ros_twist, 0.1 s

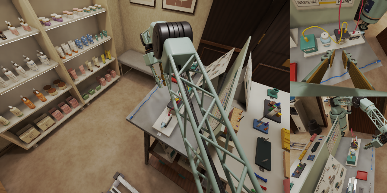R 702 551 161, -24 -58 -78, -92 39 0, 32. Base. Camera 45 255 808, 55 38 -74, 57 -82 0

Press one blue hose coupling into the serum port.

twist: {linear: {x: 0.092, y: 0.043, z: -0.001}, angular: {x: 0.40, y: -0.20, z: -0.50}}
gripper: {position: 0.032}
cmd_vel: {linear: {x: 0.000, y: 0.000}, angular: {z: 0.00}}
